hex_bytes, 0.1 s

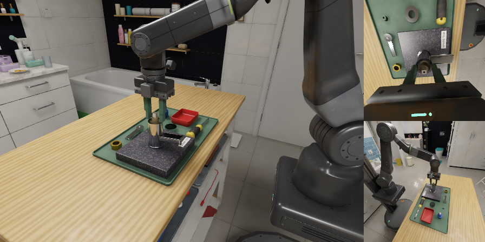R -75 280 559, 0 100 0, 89 0 -45, 39. Base. Camera 419, 1 47 88, 100 -3 0

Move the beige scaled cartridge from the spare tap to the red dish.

800800800800800800FFF800800800
